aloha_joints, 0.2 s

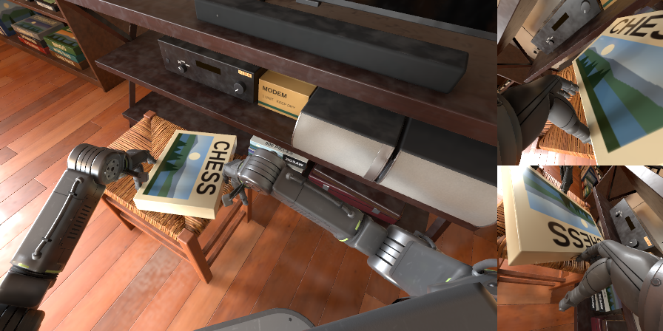R joints 22 24 -43 111 15 -76 30, 483 -69 346, 0 -1 -100, 95 32 0, 78, tips 13 -11 103, 20 72 108, 3 88 106, -11 90 102, -24 88 86. L joints 29 25 -31 92 28 -68 13, 575 154 347, 0 0 -100, -95 32 0, 81, tips 11 11 103, 19 -88 105, 3 -90 105, -11 -90 102, -24 -88 86. Torso joints 393. Camera 126 -17 916, 59 -14 -80, -24 -97 0
[0.501, 0.441, -0.549, 1.612, 0.495, -1.187, 0.219, 1.00, 0.011, 0.011, 0.103, 0.019, -0.088, 0.105, 0.003, -0.090, 0.105, -0.011, -0.090, 0.102, -0.024, -0.088, 0.086, 0.388, 0.423, -0.753, 1.934, 0.264, -1.334, 0.530, 0.97, 0.013, -0.011, 0.103, 0.020, 0.072, 0.108, 0.003, 0.088, 0.106, -0.011, 0.090, 0.102, -0.024, 0.088, 0.086, 0.393]

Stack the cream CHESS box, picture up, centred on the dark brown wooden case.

[0.512, 0.451, -0.585, 1.627, 0.590, -1.163, 0.094, 1.00, 0.023, 0.007, 0.104, 0.026, -0.093, 0.103, 0.003, -0.090, 0.105, -0.011, -0.090, 0.102, -0.024, -0.088, 0.086, 0.312, 0.463, -0.765, 2.064, 0.232, -1.365, 0.562, 1.00, 0.013, -0.010, 0.103, 0.032, 0.090, 0.103, 0.003, 0.090, 0.105, -0.011, 0.090, 0.102, -0.024, 0.088, 0.086, 0.394]
